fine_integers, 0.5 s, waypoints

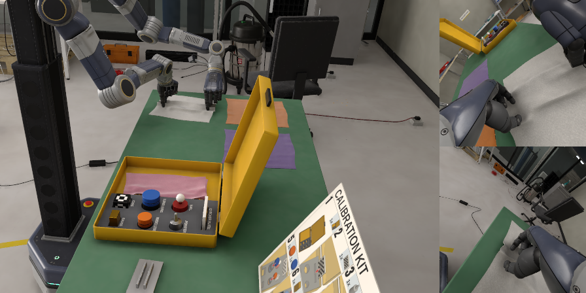R 297 215 16, 0 3 -100, -1 100 3, 14, tips 15 27 125, 15 67 125, 6 43 74, -10 40 66, -22 39 59. L 485 215 16, 1 -2 -100, -1 100 -2, 15, tips 15 -25 125, 15 -67 125, 6 -44 74, -10 -40 66, -21 -39 60. Base. Camera 644 -1418 771, -5 86 -50, 99 9 6
29694,21542,1612,-88,31383,410,1374,1526,2651,12488,1547,6700,12517,583,4349,7398,-997,4006,6572,-2153,3877,5941,48516,21535,1557,-110,31359,-255,1536,1492,-2501,12466,1505,-6719,12529,614,-4356,7392,-952,-4017,6612,-2127,-3895,5952,0,0,0

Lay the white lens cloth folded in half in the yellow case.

29705,21474,1420,-93,31386,418,583,1511,3340,12382,1552,6142,12447,634,4349,7439,-1000,4010,6569,-2130,3866,5935,48543,21543,1376,-109,31360,-261,0,1623,-4052,12079,1708,-5352,12215,618,-4351,7166,-963,-4016,6381,-2126,-3945,5770,8,-17,-2
